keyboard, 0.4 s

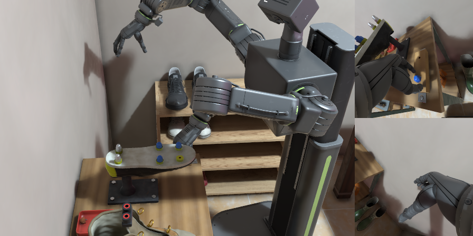R -164 654 1292, 0 100 0, -96 0 -28, 81, tips 13 -10 103, 18 89 104, 3 90 105, -11 90 102, -24 88 86. L 20 922 1053, 0 100 0, 83 0 56, 21, tips 12 -16 104, 13 -63 105, 5 -36 62, -8 -34 55, -18 -33 50. Base. Camera 963, 0 59 81, 100 0 0

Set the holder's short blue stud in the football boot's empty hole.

L> f2 s1
